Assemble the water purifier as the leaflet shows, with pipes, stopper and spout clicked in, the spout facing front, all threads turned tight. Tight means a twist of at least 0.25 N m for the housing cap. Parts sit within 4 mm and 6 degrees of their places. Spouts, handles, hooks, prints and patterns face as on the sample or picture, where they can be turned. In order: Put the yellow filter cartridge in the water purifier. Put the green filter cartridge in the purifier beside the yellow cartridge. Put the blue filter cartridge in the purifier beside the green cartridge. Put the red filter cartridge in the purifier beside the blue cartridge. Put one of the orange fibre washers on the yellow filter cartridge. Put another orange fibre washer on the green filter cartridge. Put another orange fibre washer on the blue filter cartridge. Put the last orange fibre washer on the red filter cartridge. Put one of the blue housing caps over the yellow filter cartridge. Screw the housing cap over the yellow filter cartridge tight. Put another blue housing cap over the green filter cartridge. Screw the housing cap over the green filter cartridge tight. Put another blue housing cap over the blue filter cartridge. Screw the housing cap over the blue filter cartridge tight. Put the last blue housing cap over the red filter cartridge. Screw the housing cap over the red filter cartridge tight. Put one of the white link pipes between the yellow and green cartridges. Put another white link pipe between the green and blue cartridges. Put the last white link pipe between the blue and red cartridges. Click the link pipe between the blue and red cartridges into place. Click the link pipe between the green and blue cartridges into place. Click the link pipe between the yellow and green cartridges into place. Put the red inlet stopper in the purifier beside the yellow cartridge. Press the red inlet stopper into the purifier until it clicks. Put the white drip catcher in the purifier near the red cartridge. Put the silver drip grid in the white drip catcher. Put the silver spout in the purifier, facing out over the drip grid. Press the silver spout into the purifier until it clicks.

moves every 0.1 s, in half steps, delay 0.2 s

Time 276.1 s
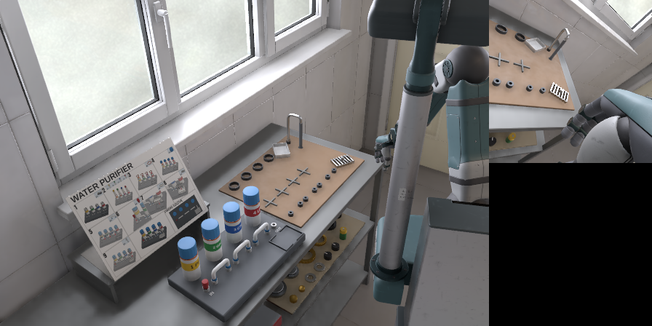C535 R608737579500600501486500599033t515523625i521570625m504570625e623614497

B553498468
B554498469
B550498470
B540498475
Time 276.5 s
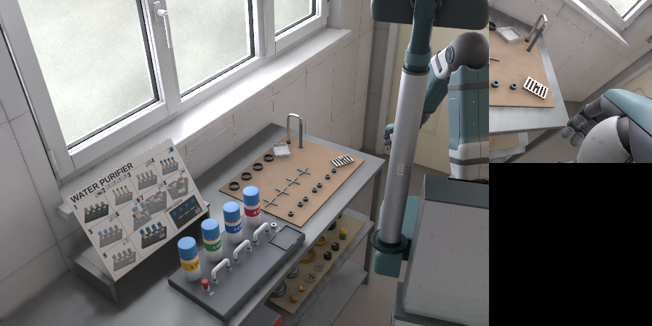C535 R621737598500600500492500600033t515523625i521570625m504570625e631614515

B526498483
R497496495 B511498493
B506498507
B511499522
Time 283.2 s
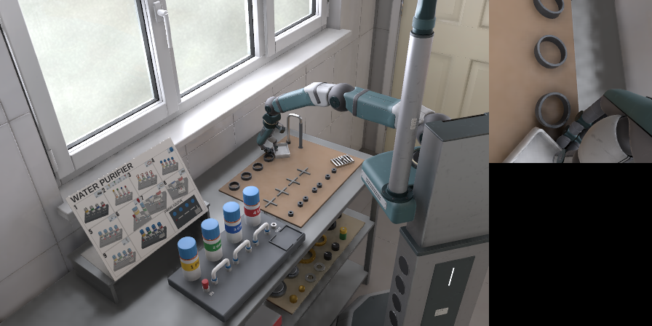C535 R519785681545587522411546502003t515536625i521555626m504554626e578690615

R500498500m500497499
R500494500t501507498i499497499
R500484500t500504499m501497499
R502472499i499495499
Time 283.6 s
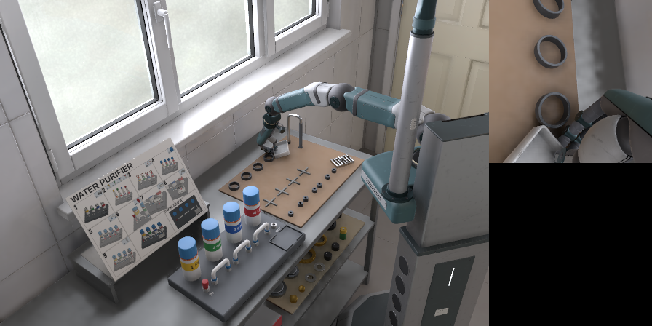C535 R519785681545587522411546502000t515539624i521554625m504554625e578690615

R502468499
R500472500
R500482500
hold
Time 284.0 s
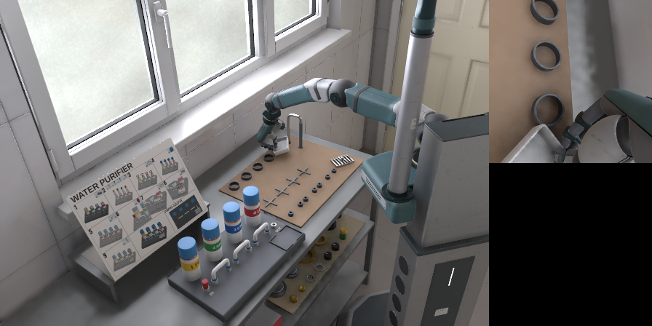C535 R519780681545587522411545502000t515539624i521554625m504553625e579686614

hold
hold
R501498488500496500500
R501498470501490497500
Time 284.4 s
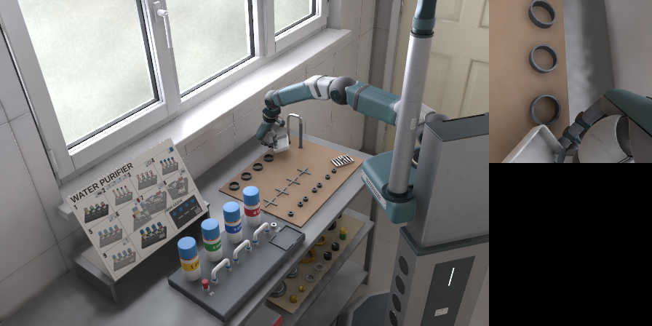C535 R519777681545587522411545502000t515539624i521553625m504553625e579684614

R503496445500480496500
R503496423502472495500
R505494404501466493500
R505494391500462491500
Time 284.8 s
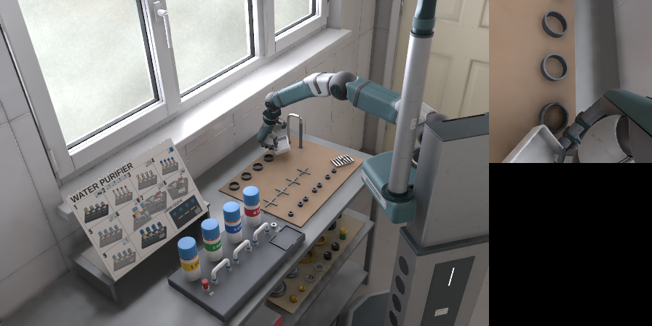C535 R520777675544586526412547494000t515539624i521553625m504553625e578677612

R505496386500458491500
R507496386500456491500
R507496386500456491500
R507496386500456491500
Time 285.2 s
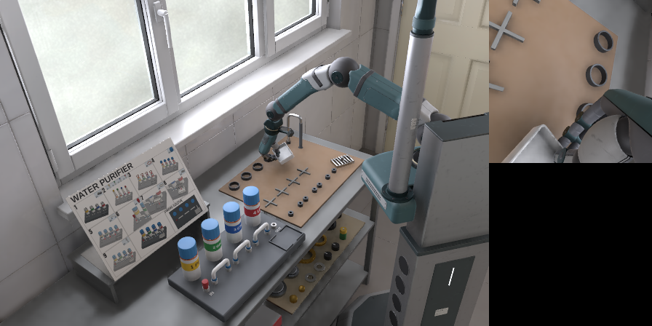C535 R521776652539583539420552470000t515539624i521553625m504553625e576660602

R509496385500454491500
R510494387500452491500
R508494387501452493500
R510496387501452493500
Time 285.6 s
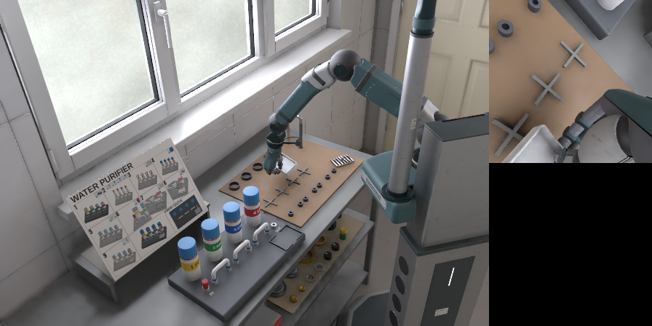C535 R522775628528581552438556445000t515539624i521553625m504553625e574650590

R511496386501450493500
R511494388501448493500
R511494390501448493500
R511494390501448493500
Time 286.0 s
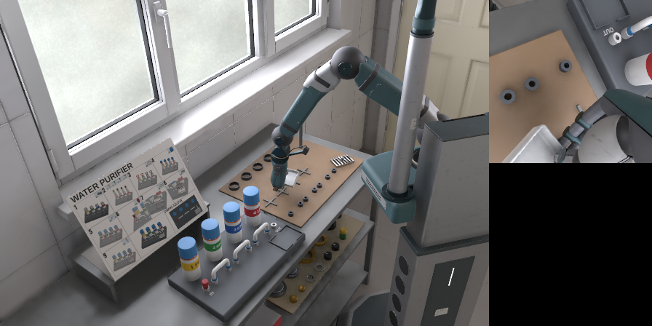C535 R524774603510579560466560427000t515539624i521553625m504553625e573642577

R512496387501446493500
R513494389501446493500
R512496392501446493500
R512496392501444493500
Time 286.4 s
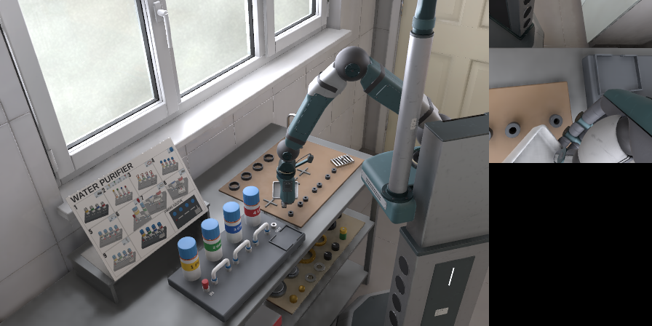C535 R526773579489578561501561421000t515539624i521553625m504553625e573638563

R512500392501442493500
R511502395502444495500
R509506404500450496500
R508506421500458496500
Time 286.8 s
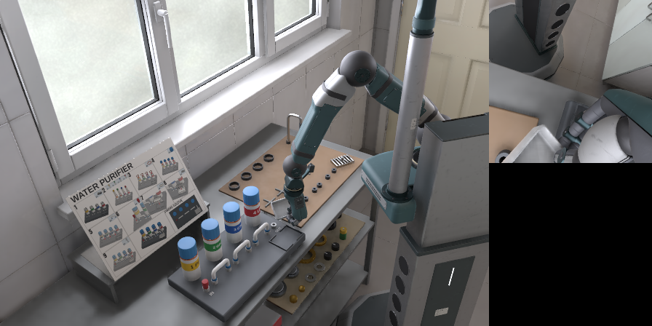C535 R528772555468579552537561430000t515539624i521553625m504553625e575636549

R506506444501470497500
R504504467499482498500
R501500484500492500500
R500500496500498500500
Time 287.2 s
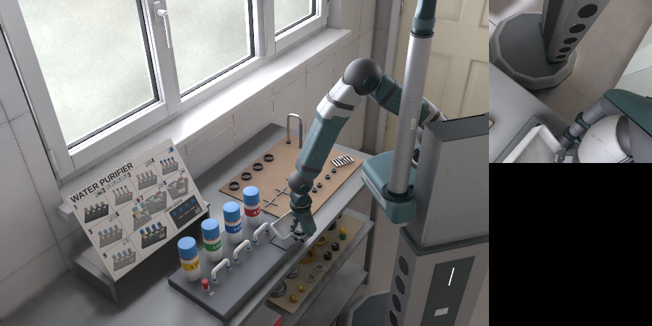C535 R530773536455580541559560446000t515539624i521553625m504553625e575637538

hold
hold
R501502502500496500500
R503504501500490500500
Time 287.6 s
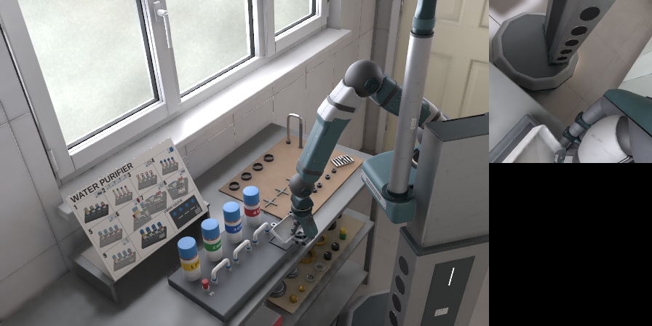C535 R530774534454580539561560448000t515539624i521553625m504553625e575637537

R504508503500488500500
R504510503500488500500
R501510502500490500500
R501510502500492500500
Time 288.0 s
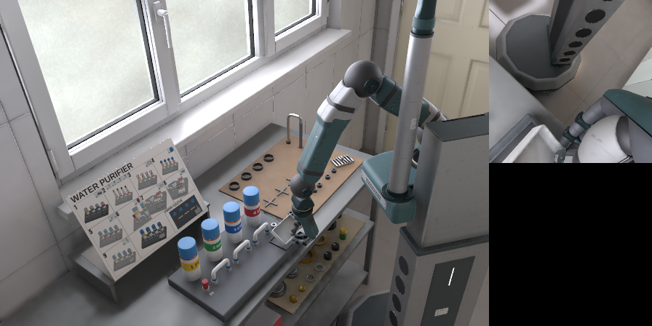C535 R530775535452580536564560452000t515539624i521553625m504553625e575637537

R503512501
R503514501
R503510501
R504506500
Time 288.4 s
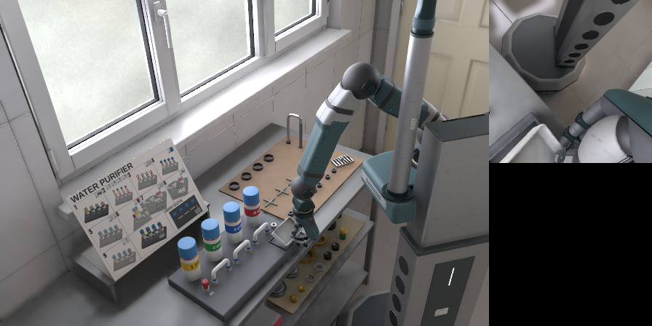C535 R530777535450580533567560456000t515539624i520554625m504552625e574639537

R507504501
R508502503
hold
hold
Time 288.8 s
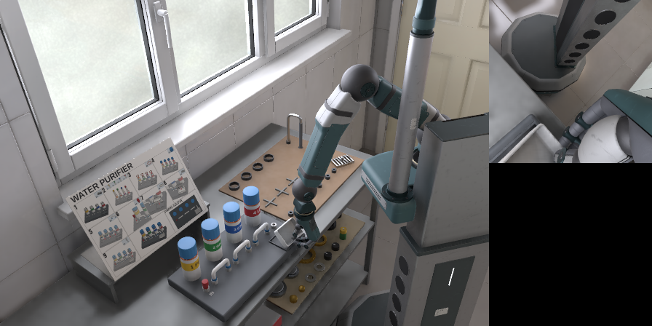C535 R531779535450580533567560456000t515539624i520553625m505552625e573640537

hold
Rt500503499i500498499m500499500
Rt499500500i500499500m500499500
Rt500498500i500502500m500502500
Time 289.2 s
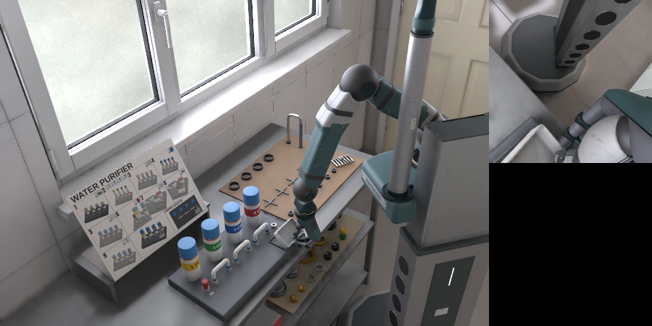C535 R532779535450580533567560456000t515538624i520553625m505552625e573640537

Rt500496500i500504500m500505500
Rt500495500i500507500m500508500
Rt500495500
Rt500496500
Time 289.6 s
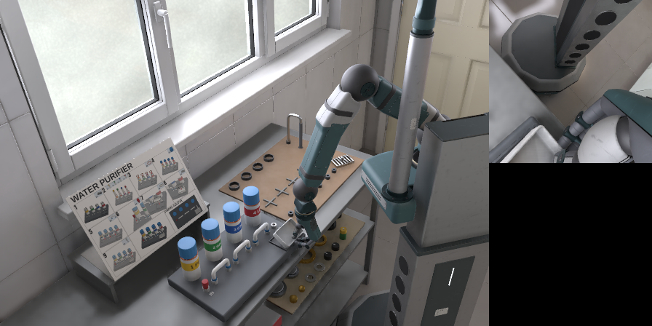C535 R532779535450580533567560456004t515535624i520555625m504554625e573640537

hold
hold
Rt500501500
Rt500502500
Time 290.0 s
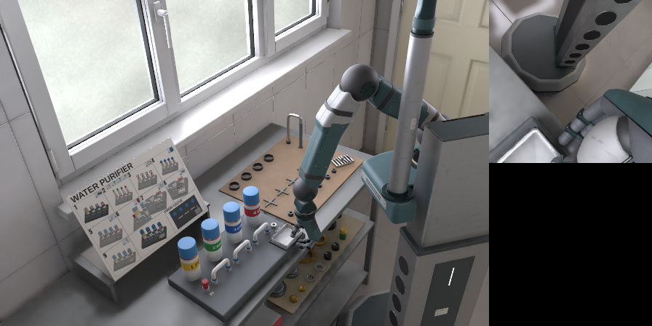C535 R532779535450580533567560456016t515530625i521560625m504560625e573640537

Ri501500500
hold
R502496499t500495500i500506500m500506500
R504492498
R507484497t500497500
R509474496
R516470506499506503500t500501500
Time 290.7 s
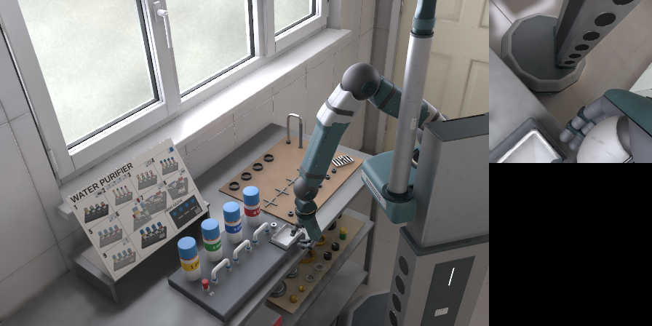C535 R532778535450580533567560456025t515526625i521566625m504566625e574639537

R523470520498518505500
R527478538497534508500
R532490558497550508500
R534498570495560509500
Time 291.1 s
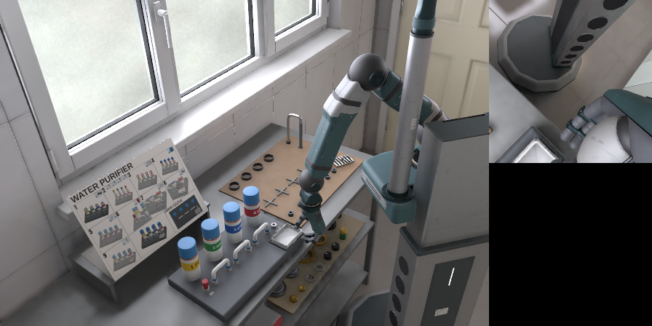C535 R536771538451579537560562449025t515527625i521567626m504566625e579633538

R534500575494564512500
R535502577494566512500
R532504576494566512500
R530504576494566512500
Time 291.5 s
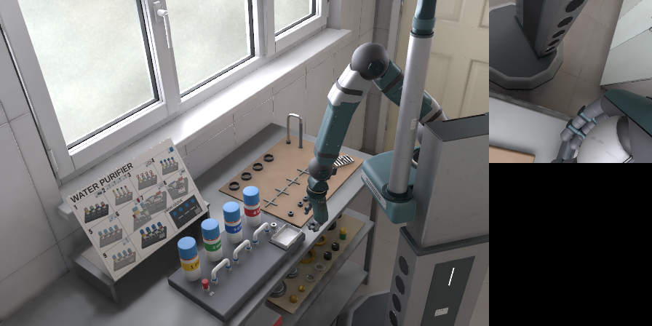C535 R544771554466577554526563427025t515527625i521567626m504566625e581629547

R530502576494566512500
R527502569494560510500
R516502543496534506500
R506500517499510503500
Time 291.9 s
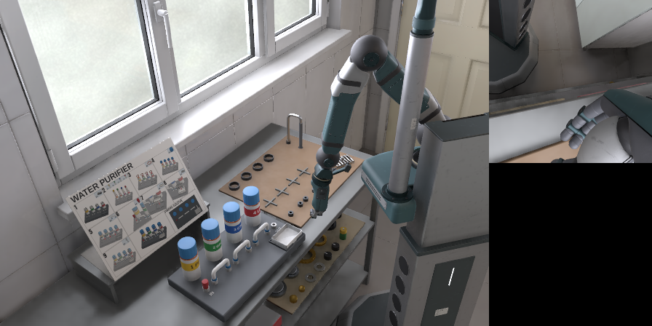C535 R552772570489578561481559422025t515527625i521567626m504566625e583628557

hold
hold
hold
hold
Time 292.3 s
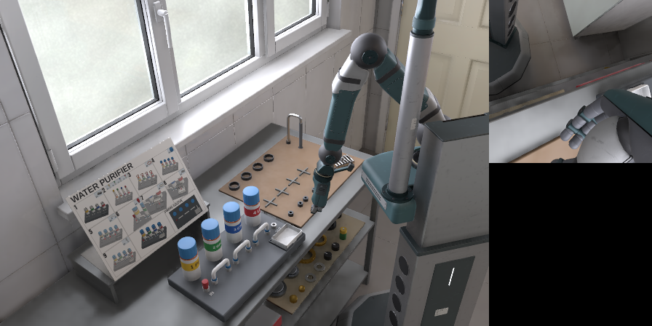C535 R553772574494579562472558423025t515527625i521567626m504566625e583628561

R498500510498508501500
R495500522499518503500
R495502540496530506500
R496502555495542509500
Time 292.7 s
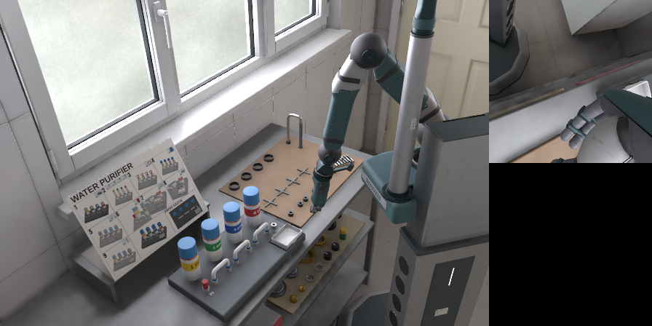C535 R553772575496579561469557424025t515527625i521567626m504566625e583628562

R499502572494552512500
R505502584494560512500
R512502590493564512500
R515502591494564514500
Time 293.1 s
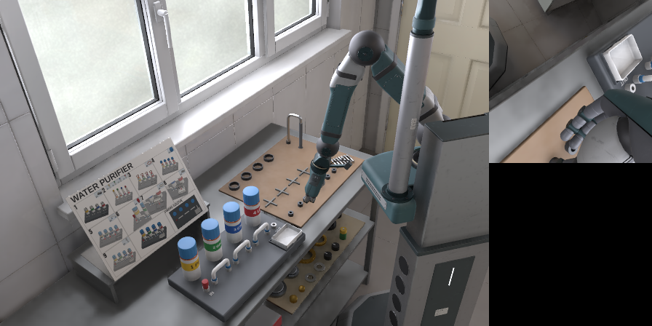C535 R553772588511581557441552438025t515527625i521567626m504566625e584629569

R521502590494564516500
R526502592494564516500
R531500592495562518500
R534500590495562518500
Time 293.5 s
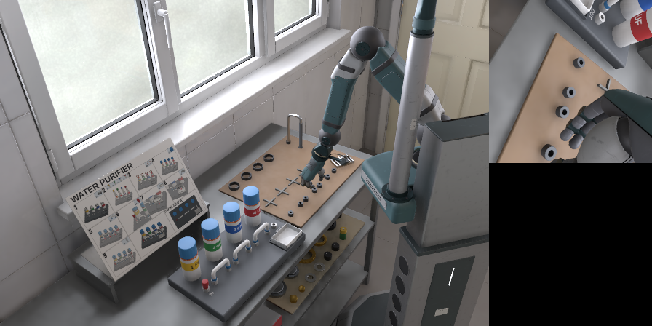C535 R557773607528586543413541473025t515527625i521567626m504566625e587630581

R540502587495562518500
R544502587496562520500
R547502584497562521500
R552502581497562521500
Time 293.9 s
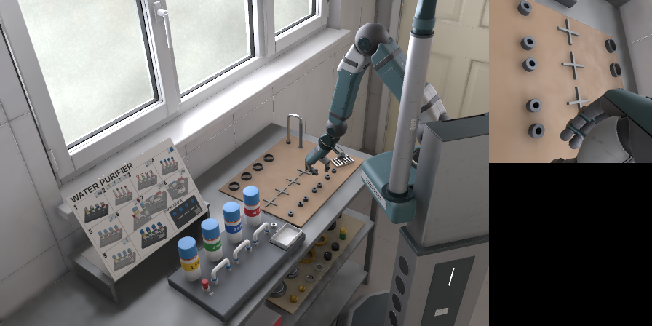C535 R563774623532591526405530511025t515527625i521567626m504566625e593632593

R555502578497560521500
R558502574498560523500
R563502570499560525500
R564502564499558525500
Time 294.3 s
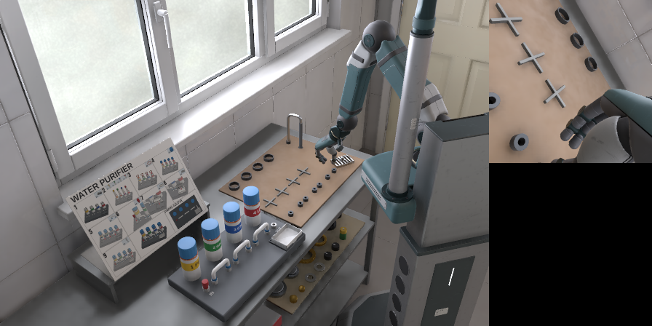C535 R574774642523597507420515558025t515527625i521567626m504566625e601634603

R559502554501552524500
R553502541501544521500
R541502525501532515500
R527502514500518509500
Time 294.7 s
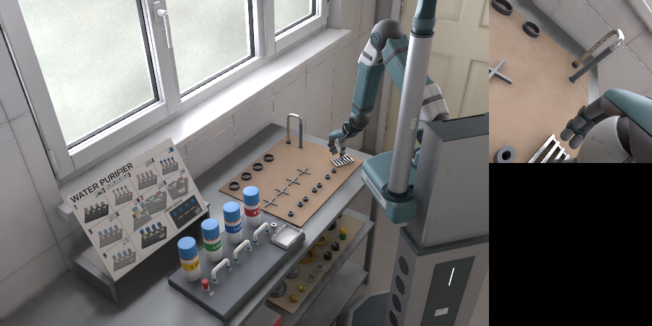C535 R586775654506600500450503587025t515527625i521567626m504566625e609636610

R514500506502508504500
hold
hold
hold
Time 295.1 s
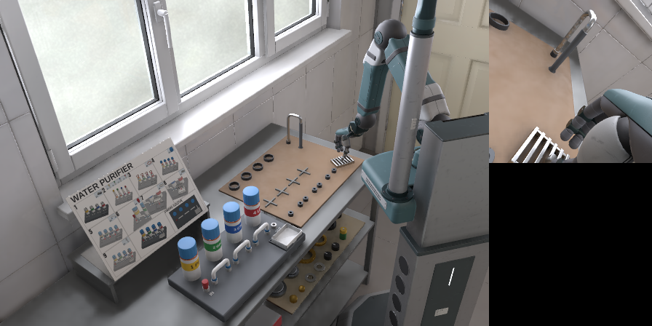C535 R590775657500600500461500592025t515527625i521567626m504566625e613637613

R500508500
R500518500
R501526502
R500530500
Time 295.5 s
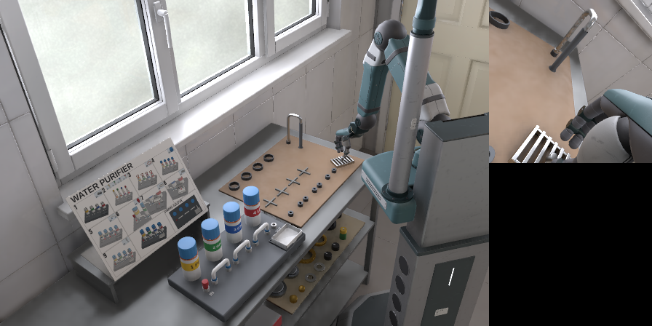C535 R591777657500600500461500592025t515527625i521567626m504566625e613637613

R500522500
R500514500
hold
hold
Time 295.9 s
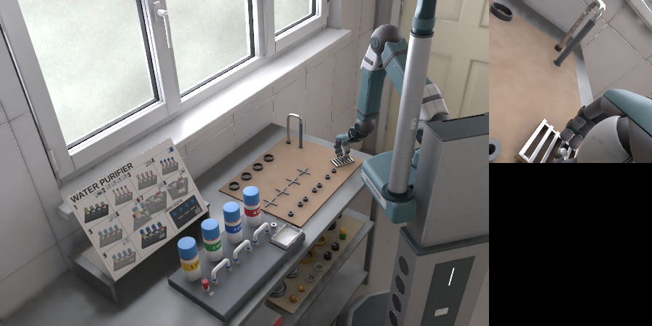C535 R591782657500600500461500592025t515527625i521567626m504566625e611642617

hold
Rt500506500i500494500m500495500
hold
Rt500506500i500494500m500495500
Rt500506500i500494500m500495500
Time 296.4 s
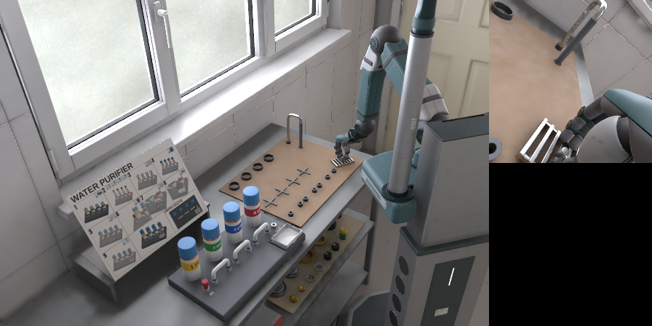C535 R591782657500600500461500592019t515530625i521564626m504564625e611643617

Rt500505500i500494500m500495500
Rt500501500i500494500m500495500
Ri500493499m500495500
Ri500499499m500495500
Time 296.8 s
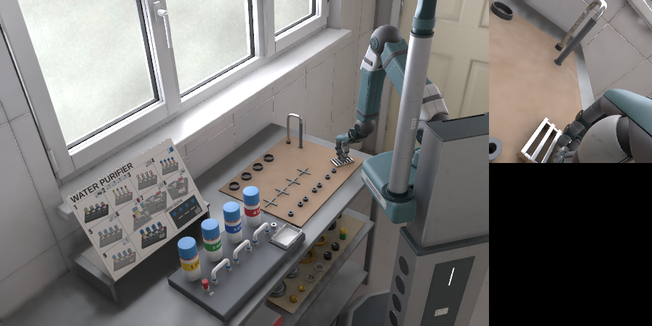C535 R591782657500600500461500592007t515535625i521557626m504558625e611643617

Rm500495500
Rt500507498i500496499m500500499
Rt501509498i500494499
hold
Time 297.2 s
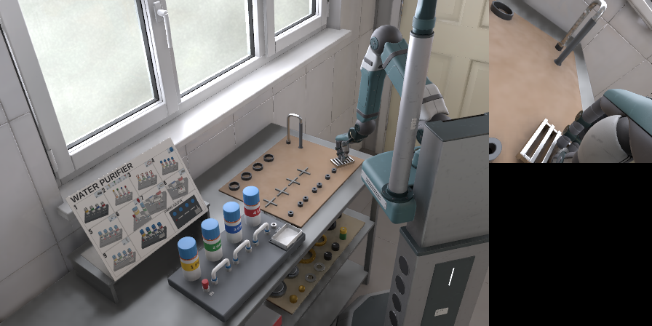C535 R591782657500600500461500592005t515534625i521555625m504553626e611643617

R500498500m500498499
R500494500t501506498
R499484498
R498472496
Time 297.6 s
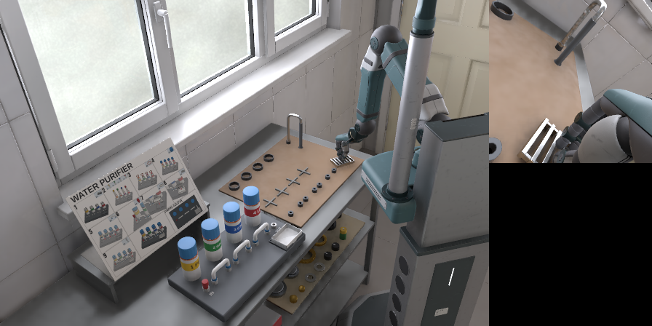C535 R591782657500600500461500592003t515536625i522553626m504555625e611643617

R494464487498500501500
R485462474497500504500
R473468453498498505500t501507498i499495498m500497499
R462478434497494508500t501508498i499494498
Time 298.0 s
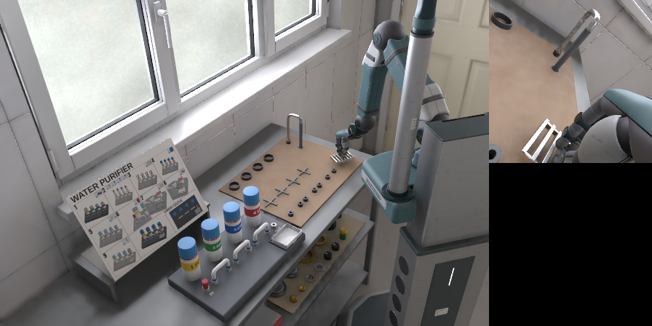C535 R590776655499600499461500592003t515536624i522553626m504555625e612638614

R453486421495492509500
R448490414494492510500
R446492411492490511500m500497498
R441494411491488509500
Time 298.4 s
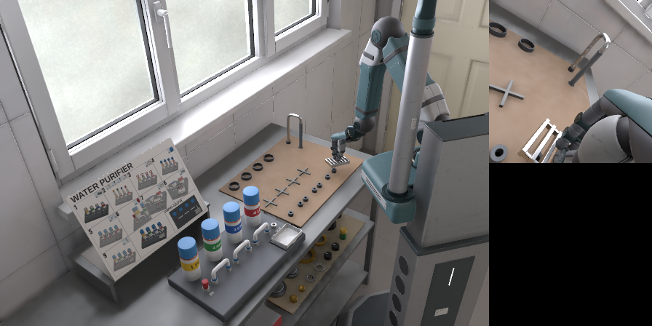C535 R581771640494600497457500590002t515537625i521553626m504555625e608632606

R438494412491488509500
R435492416491488509500
R433492417491486509500
R432492415491484509500
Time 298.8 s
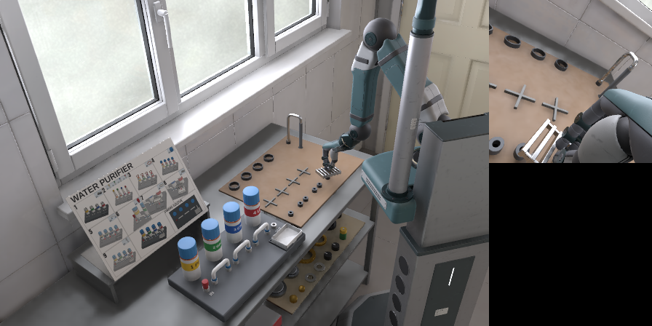C535 R569770621488599490450502586002t515537625i521553626m504554625e600630597

R433494412490484507500
R437494411490484507500
R442492408490486507500
R448492405489486505500
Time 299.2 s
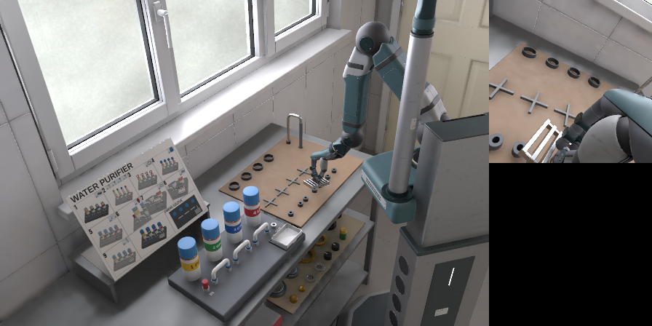C535 R555768602484597482440505580002t515537625i521553626m504554625e592629587

R452494401489484505500
R454494400489484505500
R457492401488486503500
R455492402488488503500
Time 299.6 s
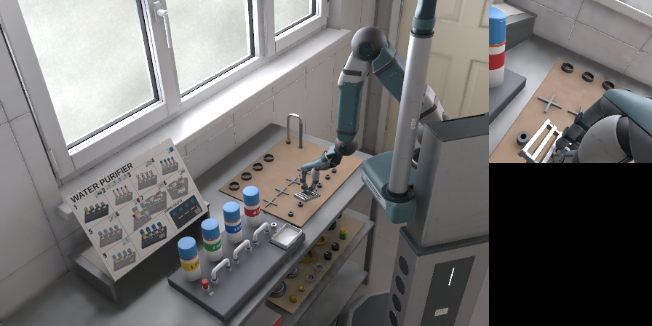C535 R544767582483595473431508572002t515537625i521553626m504554625e587628575

R450492402488488503500
R445492404488488503500
R448492412487490502500
R454494422489492501500
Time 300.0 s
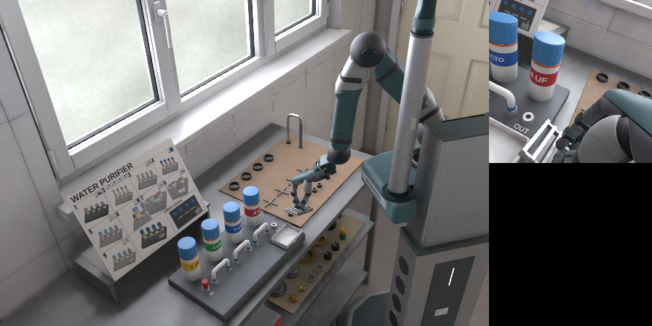C535 R535765561484592463424512564002t515537625i521553626m504554625e583628563

R463494438492494502500
R475496457494496501500
R488498475
hold
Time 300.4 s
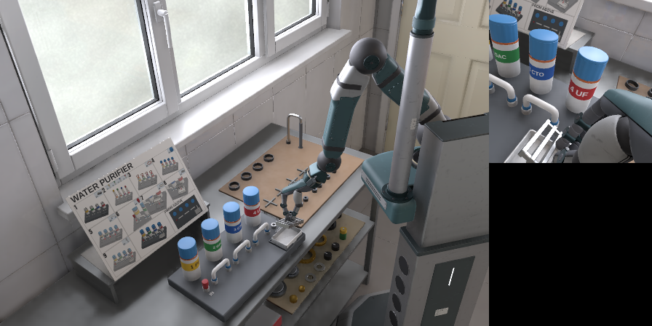C535 R526764546485589457421516559002t515537625i521553626m504554625e582629555

R498498496
hold
hold
R499504498501496502500
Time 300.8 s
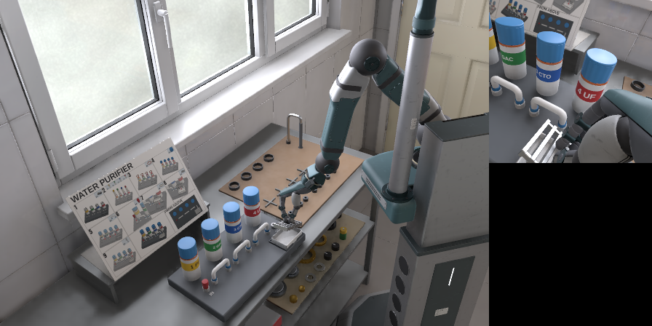C535 R525763544486588456420516558002t515537625i521553626m504554625e581629553

R497510495504494503500
R497512493503492501500
R497514493503494501500
R498518496503496501500
